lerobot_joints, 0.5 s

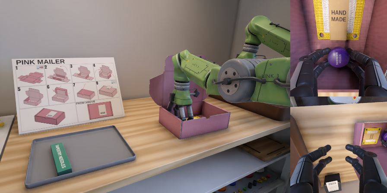R joints -1 -6 91 29 64 -143 -34, 543 -156 167, 6 13 -99, -7 99 13, 36, tips 18 -27 147, 18 26 146, -18 26 147, -18 -27 146. L joints -5 -11 78 31 41 -121 50, 522 158 25, -1 0 -100, -100 -7 1, 39, tips 19 27 146, 18 -28 146, -18 -27 146, -18 27 146. Torso joints 667. Base. Camera -78 540 353, 89 -34 -29, -35 -94 3
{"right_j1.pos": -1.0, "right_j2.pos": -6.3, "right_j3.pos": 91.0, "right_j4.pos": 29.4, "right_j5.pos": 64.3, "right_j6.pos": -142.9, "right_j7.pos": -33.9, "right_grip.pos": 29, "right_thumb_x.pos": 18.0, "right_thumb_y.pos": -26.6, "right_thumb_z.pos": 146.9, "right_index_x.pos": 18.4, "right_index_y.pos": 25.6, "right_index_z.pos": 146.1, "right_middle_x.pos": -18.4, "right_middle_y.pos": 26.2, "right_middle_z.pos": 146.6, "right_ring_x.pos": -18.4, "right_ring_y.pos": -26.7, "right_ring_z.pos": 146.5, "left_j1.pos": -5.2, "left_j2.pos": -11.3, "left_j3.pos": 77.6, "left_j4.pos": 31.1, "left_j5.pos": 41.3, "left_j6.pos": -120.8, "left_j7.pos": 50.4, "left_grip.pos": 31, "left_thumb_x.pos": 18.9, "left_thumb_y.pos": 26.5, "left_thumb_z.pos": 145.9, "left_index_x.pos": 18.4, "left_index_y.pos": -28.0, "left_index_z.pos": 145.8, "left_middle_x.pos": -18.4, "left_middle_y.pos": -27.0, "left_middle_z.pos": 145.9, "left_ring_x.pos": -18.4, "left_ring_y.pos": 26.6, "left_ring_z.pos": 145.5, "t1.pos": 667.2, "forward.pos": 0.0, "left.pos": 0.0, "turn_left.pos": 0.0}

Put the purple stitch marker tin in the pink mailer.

{"right_j1.pos": -0.9, "right_j2.pos": -6.2, "right_j3.pos": 90.9, "right_j4.pos": 29.3, "right_j5.pos": 64.3, "right_j6.pos": -142.9, "right_j7.pos": -33.9, "right_grip.pos": 29, "right_thumb_x.pos": 18.0, "right_thumb_y.pos": -26.6, "right_thumb_z.pos": 146.9, "right_index_x.pos": 18.4, "right_index_y.pos": 25.6, "right_index_z.pos": 146.0, "right_middle_x.pos": -18.4, "right_middle_y.pos": 25.6, "right_middle_z.pos": 146.5, "right_ring_x.pos": -18.4, "right_ring_y.pos": -26.8, "right_ring_z.pos": 146.4, "left_j1.pos": -5.1, "left_j2.pos": -11.8, "left_j3.pos": 76.9, "left_j4.pos": 31.8, "left_j5.pos": 40.6, "left_j6.pos": -119.4, "left_j7.pos": 49.4, "left_grip.pos": 19, "left_thumb_x.pos": 18.3, "left_thumb_y.pos": 10.7, "left_thumb_z.pos": 140.5, "left_index_x.pos": 19.4, "left_index_y.pos": -5.0, "left_index_z.pos": 137.8, "left_middle_x.pos": -17.4, "left_middle_y.pos": -5.1, "left_middle_z.pos": 137.9, "left_ring_x.pos": -17.4, "left_ring_y.pos": 6.6, "left_ring_z.pos": 139.6, "t1.pos": 667.2, "forward.pos": 0.0, "left.pos": -0.1, "turn_left.pos": 0.0}
